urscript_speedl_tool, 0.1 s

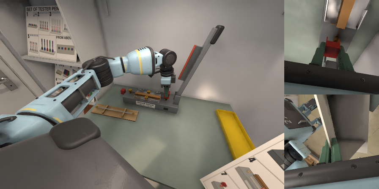R 397 202 -73, -47 87 -16, 82 50 28, 3. L 147 354 451, 15 99 -4, 30 -1 96, 30. Base. Head 37 39. Camera 483, 0 63 78, 100 0 0

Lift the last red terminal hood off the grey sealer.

speedl(in_tool([0.000, 0.000, 0.000, 0.00, 0.00, 0.00]), a=5) # right
rq_move(254) # right
speedl(in_tool([-0.030, -0.209, 0.040, 0.00, 0.00, 0.00]), a=5) # left
rq_move(255) # left
set_base([0.000, 0.000, 0.00])
set_head([0.00, 0.00])
